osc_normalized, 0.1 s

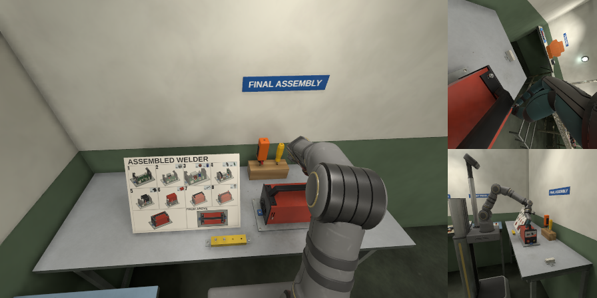R 404 -220 164, -34 0 -94, 0 -100 0, 1, tips 13 29 104, 13 48 106, 5 37 61. Base. Camera 25 153 715, 77 -5 -64, -7 -100 0

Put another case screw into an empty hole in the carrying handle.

[0.002, -0.003, -0.008, 0.000, 0.000, 0.000, 0.99, 0.000, 0.000, 0.000, 0.000, 0.000, 0.000, 0.000, 0.000, 0.000, 0.000, 0.000, 0.000]
